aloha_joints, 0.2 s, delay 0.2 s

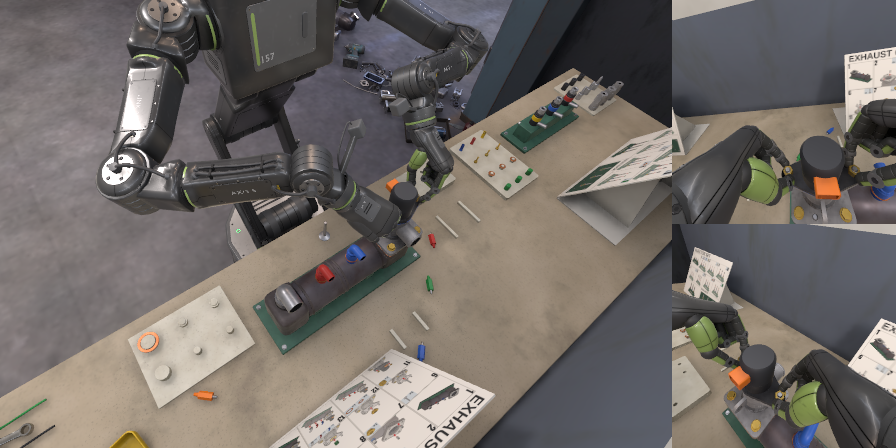R joints 72 39 -69 99 74 -58 44, 524 -44 213, -17 40 -90, 93 38 -1, 2, tips 16 35 124, 16 59 126, 7 44 65, -10 41 58, -22 41 53. L joints 69 34 -69 115 37 -86 102, 519 58 212, 16 -41 -90, -93 -37 0, 2, tips 14 -36 124, 16 -61 125, 6 -44 65, -10 -41 58, -21 -41 52. Torso joints 443. Base. Camera 769 -378 821, -40 35 -85, 58 81 6
[1.196, 0.600, -1.199, 2.016, 0.647, -1.502, 1.788, 0.02, 0.014, -0.036, 0.124, 0.016, -0.061, 0.125, 0.006, -0.044, 0.065, -0.010, -0.041, 0.058, -0.021, -0.041, 0.052, 1.264, 0.675, -1.208, 1.730, 1.293, -1.010, 0.772, 0.02, 0.016, 0.035, 0.124, 0.016, 0.059, 0.126, 0.007, 0.044, 0.065, -0.010, 0.041, 0.058, -0.022, 0.041, 0.053, 0.443, 0.000, 0.000, 0.000]

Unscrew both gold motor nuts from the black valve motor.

[1.196, 0.537, -1.211, 2.017, 0.574, -1.644, 1.928, 0.05, 0.015, -0.034, 0.123, 0.016, -0.063, 0.125, 0.006, -0.043, 0.066, -0.010, -0.041, 0.058, -0.021, -0.041, 0.053, 1.262, 0.655, -1.194, 1.647, 1.448, -1.008, 0.533, 0.07, 0.016, 0.031, 0.125, 0.015, 0.064, 0.125, 0.007, 0.044, 0.066, -0.010, 0.041, 0.059, -0.022, 0.041, 0.054, 0.443, 0.000, 0.000, 0.000]
